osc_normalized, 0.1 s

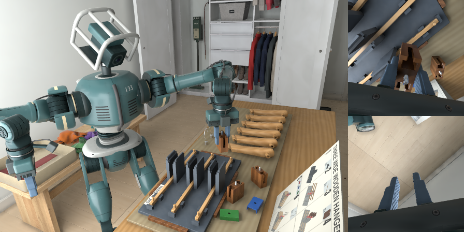R 384 -357 169, 1 -1 -100, 100 0 1, 26. L 467 288 183, 0 0 -100, 33 94 0, 27. Base. Camera 1189 -259 678, -82 40 -40, 46 89 -6

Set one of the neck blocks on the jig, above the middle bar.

[0.000, 0.000, 0.000, 0.000, 0.000, 0.000, 0.53, -0.022, -0.144, 0.001, 0.001, 0.006, -0.217, 1.00, 0.000, 0.000, 0.000]
